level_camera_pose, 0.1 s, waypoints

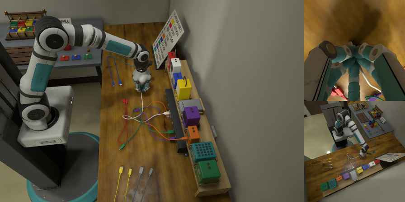R -47 878 802, 0 100 0, 12 0 -99, 11, tips 0 -11 145, 9 -3 146, 7 10 146, -11 13 146, -7 -1 146. Base. Camera 906, 1 78 63, 100 -1 0
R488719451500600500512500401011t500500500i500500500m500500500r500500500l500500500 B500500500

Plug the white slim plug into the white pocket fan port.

R488721451500600499511499401000t500501500i496501498m498496497r503498498l503500499
